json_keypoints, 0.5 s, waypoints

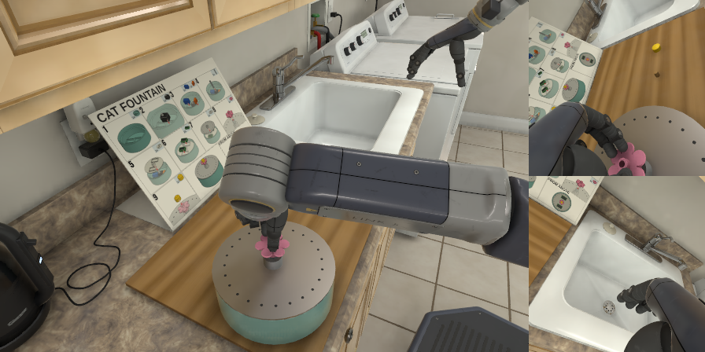R 402 -51 1146, 0 0 -100, 100 0 0, 96, tips 15 -12 123, 21 106 124, 4 106 125, -13 107 122, -28 104 102. L 445 539 1058, 1 0 -100, -70 71 0, 18, tips 15 -32 123, 23 -64 124, 6 -65 124, -10 -41 66, -21 -39 60. Base. Camera 198 817 1441, 55 -60 -58, -77 -64 -6
{"right": {"points": [401.9, -51.0, 1265.7, 344.3, -50.7, 1145.4, 460.3, -50.6, 1145.9], "thumb": [14.9, -12.0, 123.1], "index": [21.1, 105.7, 124.2], "middle": [3.9, 106.3, 125.3], "ring": [-12.5, 106.7, 121.6], "little": [-28.2, 104.4, 102.2]}, "left": {"points": [444.2, 539.1, 1178.2, 431.8, 552.9, 1058.2, 458.3, 525.9, 1058.3], "thumb": [15.1, -31.8, 123.0], "index": [23.2, -63.9, 124.3], "middle": [6.1, -65.3, 124.2], "ring": [-10.1, -40.5, 66.0], "little": [-21.5, -39.2, 59.6]}, "base": [0.0, 0.0, 0.000]}

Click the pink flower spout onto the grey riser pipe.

{"right": {"points": [403.7, -49.6, 1265.4, 346.0, -49.5, 1145.3, 462.0, -49.5, 1145.6]}, "left": {"points": [445.1, 540.6, 1166.0, 422.4, 563.7, 1046.1, 467.4, 517.9, 1045.9], "thumb": [14.4, -12.9, 125.5], "index": [24.4, -76.7, 126.9], "middle": [6.5, -73.2, 126.7], "little": [-21.3, -39.3, 59.2]}, "base": [-0.1, 0.0, 0.000]}
